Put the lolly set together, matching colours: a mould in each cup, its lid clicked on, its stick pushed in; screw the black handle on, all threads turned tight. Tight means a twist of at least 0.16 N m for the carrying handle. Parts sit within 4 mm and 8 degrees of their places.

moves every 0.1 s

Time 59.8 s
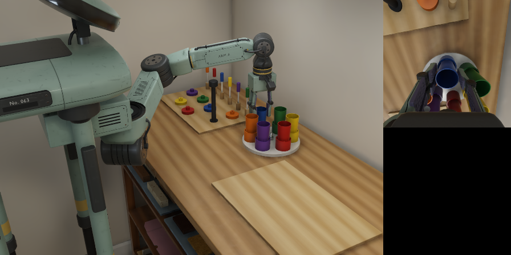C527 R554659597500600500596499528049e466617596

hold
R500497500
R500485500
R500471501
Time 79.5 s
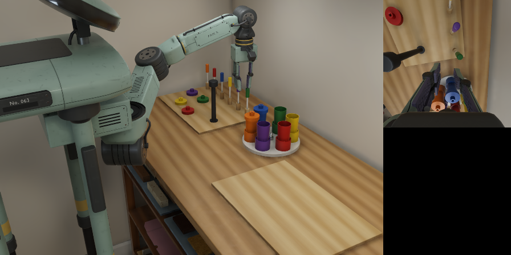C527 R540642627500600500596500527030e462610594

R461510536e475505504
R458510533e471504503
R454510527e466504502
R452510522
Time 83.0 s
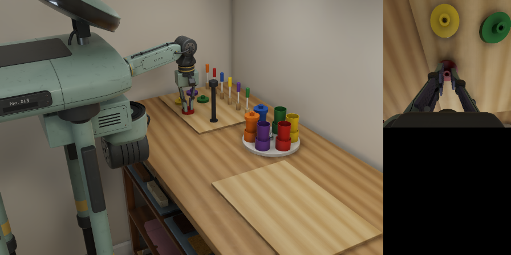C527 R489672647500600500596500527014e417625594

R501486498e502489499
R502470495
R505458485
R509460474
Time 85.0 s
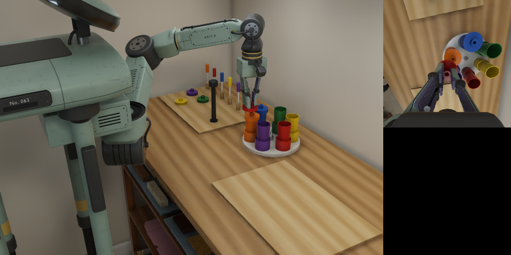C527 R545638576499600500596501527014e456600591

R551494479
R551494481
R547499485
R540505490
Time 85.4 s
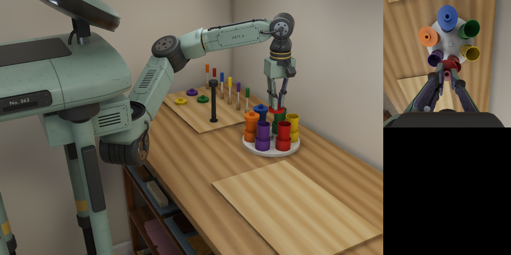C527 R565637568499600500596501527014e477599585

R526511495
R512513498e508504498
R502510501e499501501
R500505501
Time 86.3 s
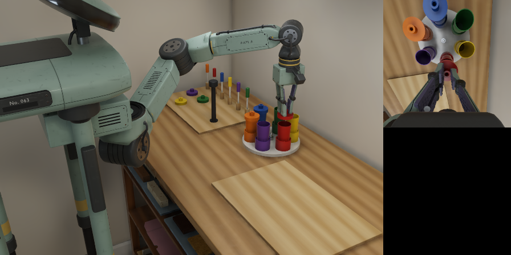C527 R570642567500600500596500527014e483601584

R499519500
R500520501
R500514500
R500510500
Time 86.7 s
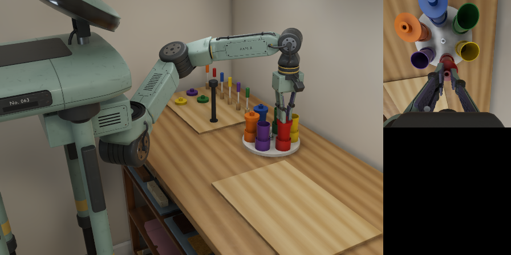C527 R569648567500600500596500527014e483604586

R500511500
R500512500
R500514500
R500515500
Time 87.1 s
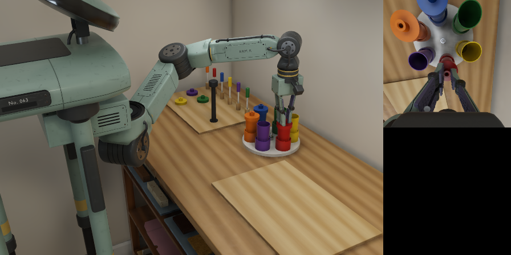C527 R569650567501600501596499527014e483606586

hold
hold
R500502500e499498499
R500490500e500492496
R500481500e501488494
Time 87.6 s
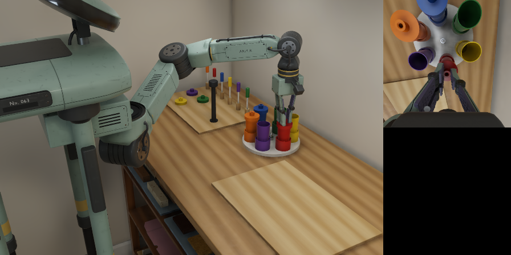C527 R570650567500600500596500527014e482605586

R499476500
R500484500
R501493500
R500497500
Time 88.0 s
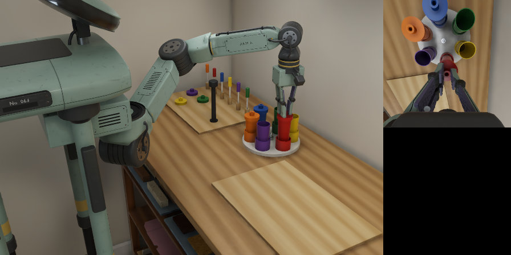C527 R569643567500600500596500527014e483602584

hold
hold
hold
R500511500
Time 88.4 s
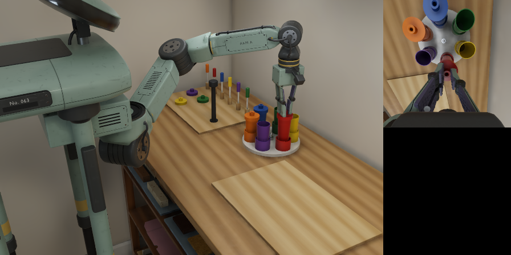C527 R569642567500600500596500527014e483601584

R500520500
R500522500
R500516500499501500512
hold
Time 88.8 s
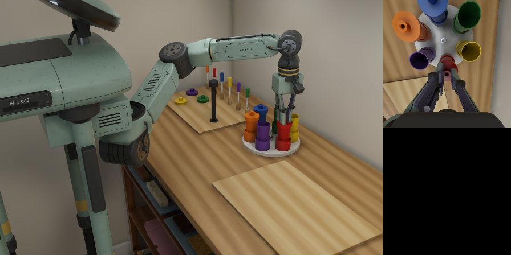C527 R569650567500600500596500527015e483605586

R500502500500500500500
hold
R500498500500500500504
R500487501
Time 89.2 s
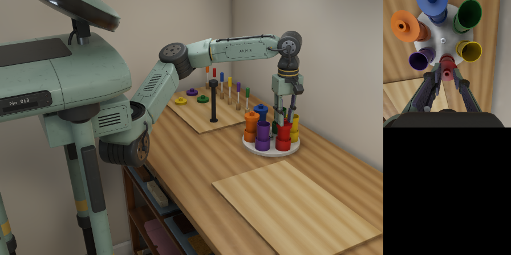C527 R569650567500600500596500527029e483605586

R499474503e500487494
R493470511
R484475522
R476487536
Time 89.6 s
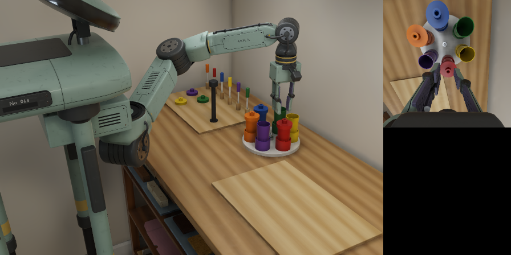C527 R567640572500600500596500527030e480601585

R471496545e470501510
R468504549e468504511
R468506549e469506510
R468508549e471508510
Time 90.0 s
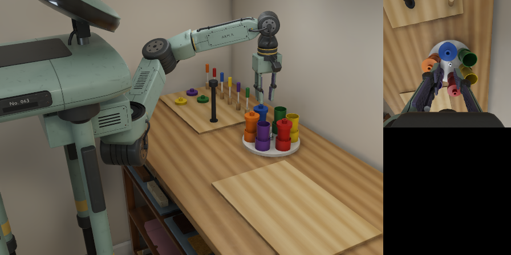C527 R555640591500600499596500527030e468603590

R468508549e473508508
R467508549e475508507
R468508548e478508505
R468508549e480509505
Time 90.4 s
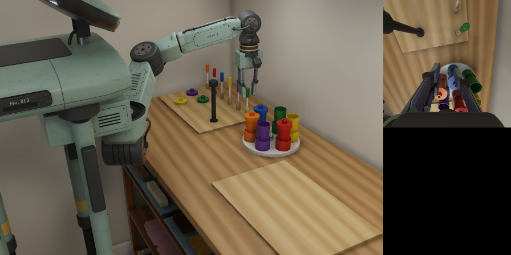C527 R542643612500600499596500527030e457606593

R468508549e483508504
R468508549e486507503
R469508548e489506502
R469508548e493507502
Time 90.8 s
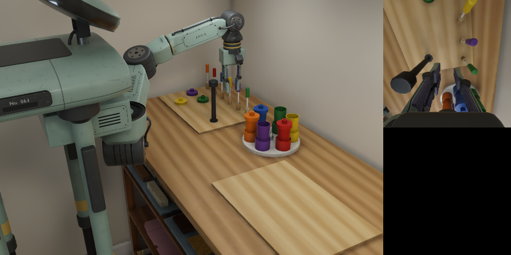C527 R530646632500600499596500527030e451609595

R469507547e496506502
R468508549e500507502
R468508549e505506502
R469509549e511508501
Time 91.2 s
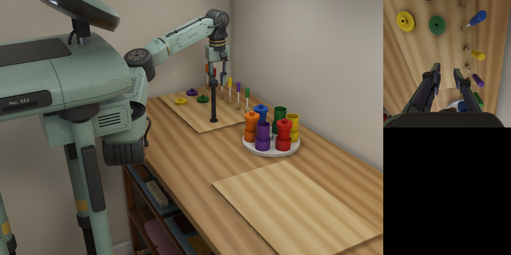C527 R518650653500600499596500527030e452612596

R469511548e518508502
R473517543e522510501
R477523536
R486524524
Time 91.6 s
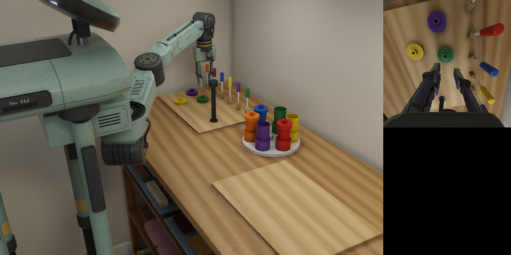C527 R506656671500600499596500527030e461617596

R495521512
R500515504
R500507501
R500503500
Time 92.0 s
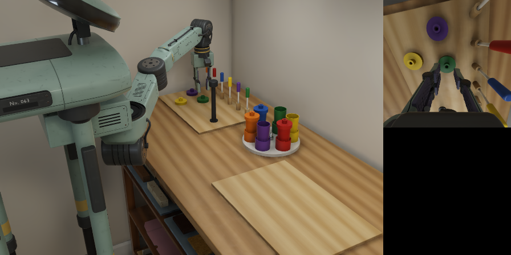C527 R505663674500600499596500527030e461620597

hold
hold
hold
R501511500
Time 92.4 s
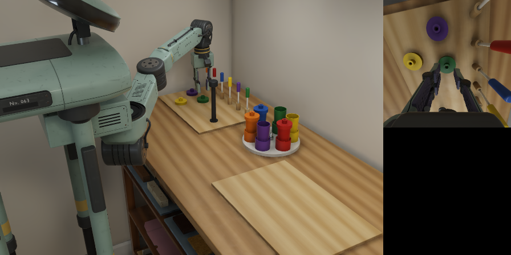C527 R505663674500600500596500527030e461620597

R501521501
R500524501
R500518501
R500510500
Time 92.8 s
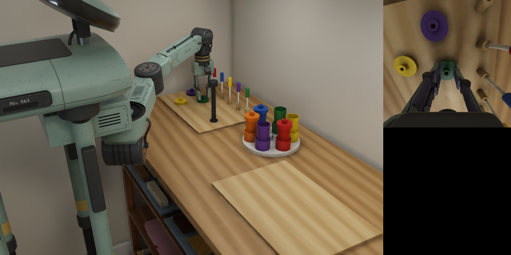C527 R505672674500600500596500527030e458624599

hold
hold
R500501500500500500477
hold
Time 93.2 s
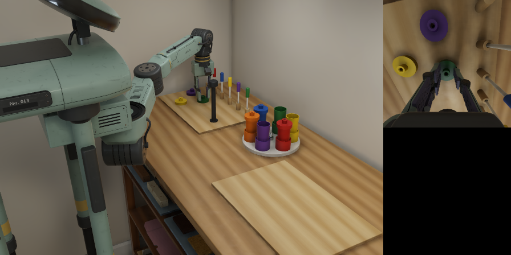C527 R505672674500600500596500527026e458625599

hold
hold
hold
hold
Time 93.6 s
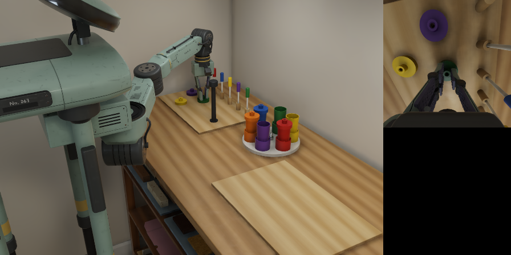C527 R505672674500600500596500527014e458625599

hold
hold
hold
hold
R502487497
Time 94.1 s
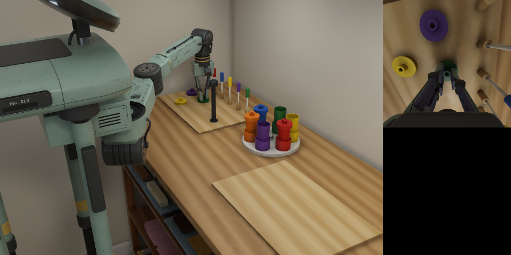C527 R505672674500600500596500527014e457625599

R505474493
R512467481e492480497
R519469469e484480497
R526475461e482485496
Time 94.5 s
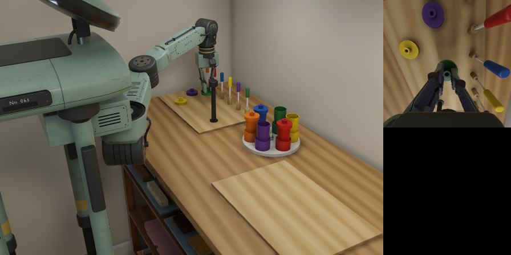C527 R511659665500600500596500527014e454618598

R531480456e487488496
R534484454
R533486455
R536486455
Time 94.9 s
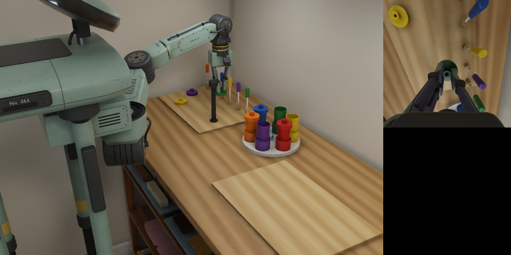C527 R523653646500600500596500527014e451614597

R536486456e510490497
R538486457e516488496
R538486458e519489495
R540486459e524491495
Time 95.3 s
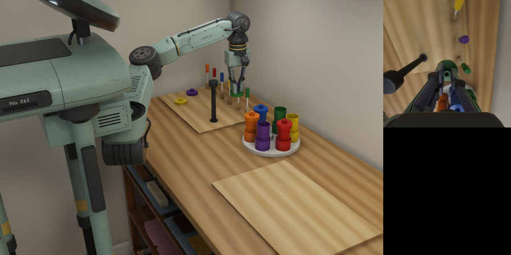C527 R538647628500600500596500527014e456610595

R540486460e527491494
R541485461e531491492
R541486462e533492491
R543486463e537492488
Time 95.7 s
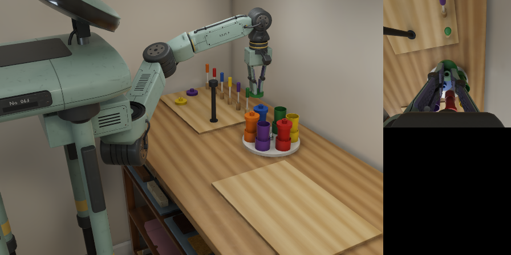C527 R555641611500600500596500527014e469606591

R543487464e538493486
R541491467e537496486
R537497471e533498487
R524506482
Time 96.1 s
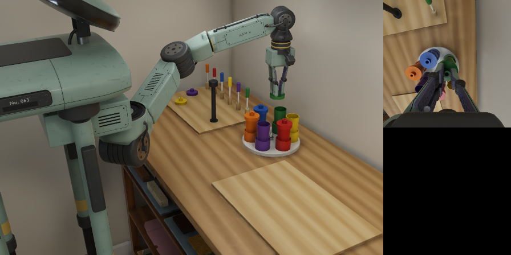C527 R570638598499600500596501527014e484604585

R512511491
R504510498
R500506500
R500503500
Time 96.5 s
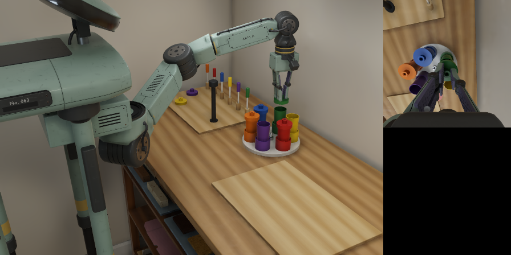C527 R572642596500600500596500527014e486606585

hold
hold
hold
R499510501
R499519501
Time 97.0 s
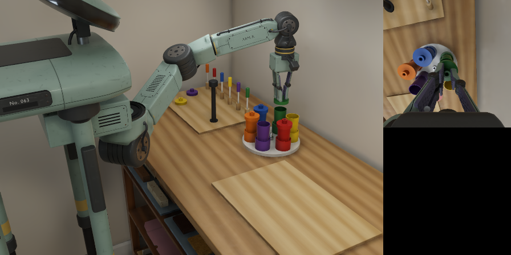C527 R572643596500600500596500527014e486607585

R499520501
R500513500
R500510500
R500511500
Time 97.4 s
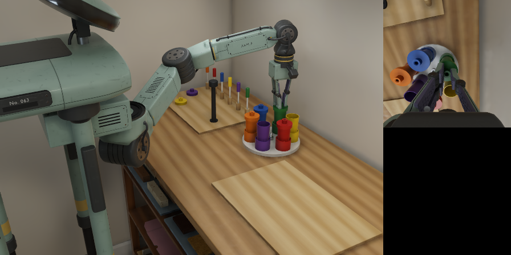C527 R571649596500600500596500527014e484610587

R500514500
R500514500e497503502
R500514501
R501514501
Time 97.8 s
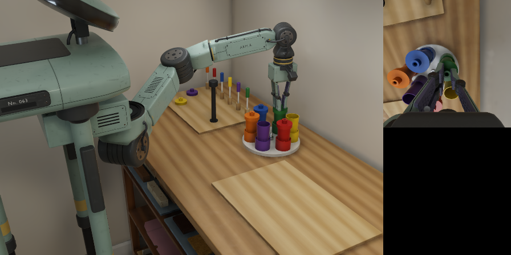C527 R571650596501600500596499527014e484610588

hold
hold
R501502501
R501490501
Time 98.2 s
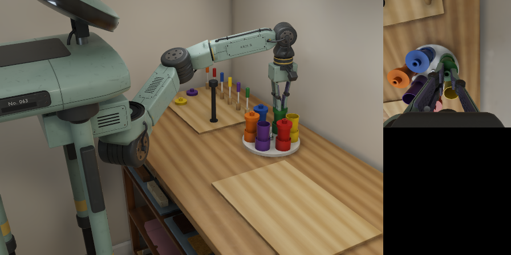C527 R571650596500600500596500527014e484610587

R500481501
R500476499
R500483499
R500494500
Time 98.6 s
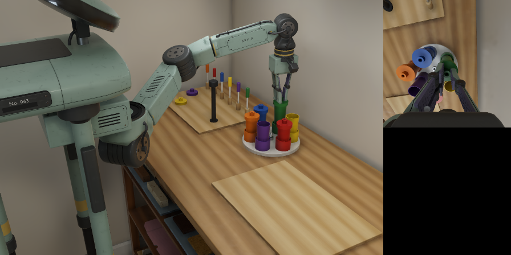C527 R571643596500600500596500527014e485607585

R500498501
hold
hold
hold
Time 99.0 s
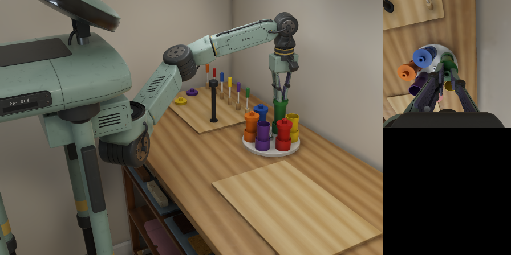C527 R571643597500600500596500527014e485607585

R500511500
R500520500e495507505
R500522500e495507505
R500515500500500500512
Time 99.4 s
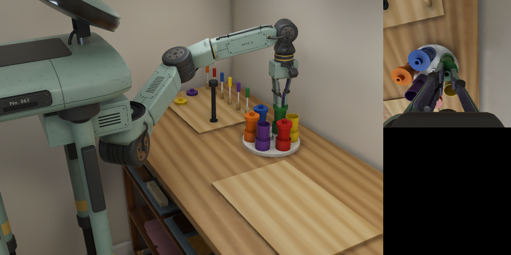C527 R572649597500600500596500527014e484609587

R500507500
hold
hold
R500499500500500500504
